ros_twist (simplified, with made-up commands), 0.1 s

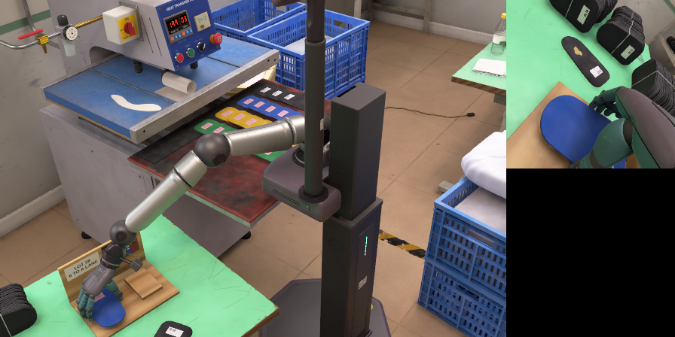R 263 728 30, 0 3 -100, 5 100 3, 90, tips 15 -8 124, 21 96 125, 4 97 125, -12 99 122, -28 98 106. Base. Camera -865 1188 1296, 58 -57 -58, -72 -69 -5

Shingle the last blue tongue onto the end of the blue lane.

twist: {linear: {x: 0.000, y: 0.000, z: 0.000}, angular: {x: 0.00, y: 0.00, z: 0.00}}
gripper: {position: 0.092}
thumb: {thumb_x: 0.000, thumb_y: 0.000, thumb_z: 0.000}
index: {index_x: 0.000, index_y: 0.000, index_z: 0.000}
middle: {middle_x: 0.000, middle_y: -0.025, middle_z: -0.001}
ring: {ring_x: 0.000, ring_y: -0.016, ring_z: 0.002}
little: {little_x: 0.000, little_y: 0.000, little_z: 0.000}
cmd_vel: {linear: {x: 0.000, y: 0.000}, angular: {z: 0.00}}
